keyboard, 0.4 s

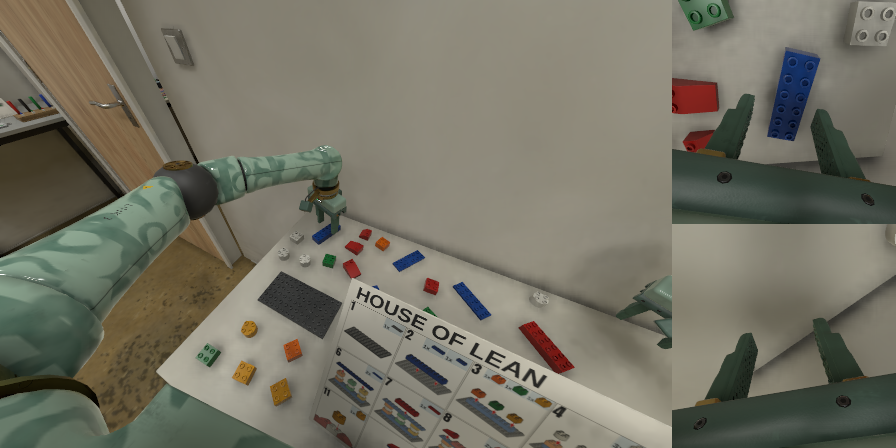R 601 451 162, 22 97 12, -50 1 87, 52. L -26 486 478, 0 100 1, -68 0 73, 52. Base. Camera 1301, 0 71 70, 100 0 0

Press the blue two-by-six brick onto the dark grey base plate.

B 3 1 0.1
